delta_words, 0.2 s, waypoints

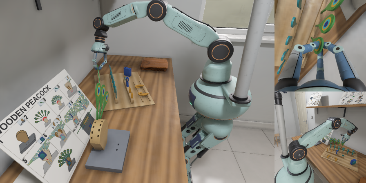R -238 425 970, -11 92 -38, -97 -19 -16, 8, tips 0 -13 147, 8 5 147, -12 7 147. Base. Camera 595, 1 52 85, 100 -2 0

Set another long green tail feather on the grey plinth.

R up 1 tipaway 0 close 5t500522487i477486481m524486482 B499500500
